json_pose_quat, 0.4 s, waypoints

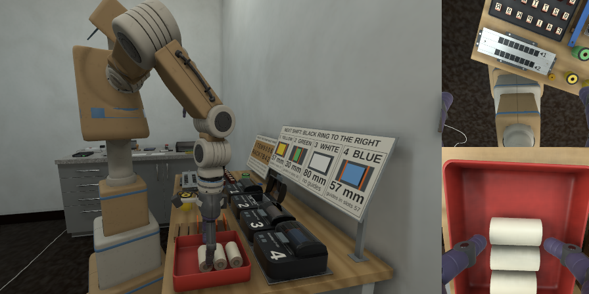R 117 -593 48, -6 3 -100, 39 92 0, 59, tips 0 -38 146, 0 37 147. L 347 -4 363, 0 0 -100, 0 -100 0, 126, tips 0 75 146, 0 -74 147. Base. Camera -91 -974 367, 54 83 -16, 84 -55 -1
{"right": {"position": [0.117, -0.593, 0.048], "rotation": [0.030, -0.199, -0.980, -0.007], "gripper": 0.059, "thumb": [0.000, -0.038, 0.146], "index": [0.000, 0.037, 0.147]}, "left": {"position": [0.347, -0.004, 0.363], "rotation": [0.001, -1.000, 0.000, 0.001], "gripper": 0.126, "thumb": [0.000, 0.075, 0.146], "index": [0.000, -0.074, 0.147]}, "base": [0.000, 0.000, 0.000]}

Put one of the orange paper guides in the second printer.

{"right": {"position": [0.123, -0.567, 0.081], "rotation": [0.008, -0.062, -0.997, -0.046], "gripper": 0.026, "thumb": [0.000, -0.019, 0.146], "index": [0.000, 0.019, 0.147]}, "left": {"rotation": [0.000, -1.000, 0.000, 0.000]}, "base": [0.001, 0.001, 0.000]}
